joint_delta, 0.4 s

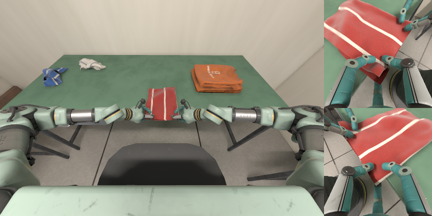R joints 67 51 -99 123 -157 39 -30, 466 -83 817, 42 61 -67, 51 -77 -37, 23, tips 0 -20 147, 17 9 147, -17 9 147. L joints 66 49 -98 122 -158 41 -30, 469 72 817, 43 -61 -67, -52 -77 37, 16, tips 0 19 145, 13 -7 145, -13 -8 145. Torso joints 335. Base. Head 0 52. Camera 100 0 1363, 61 0 -79, 0 -100 0

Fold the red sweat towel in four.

R503508499508504500498482t500509496i487493494m512493494 L503508500508503500498509t500470482i465520470m535520470 B500500500 E499500
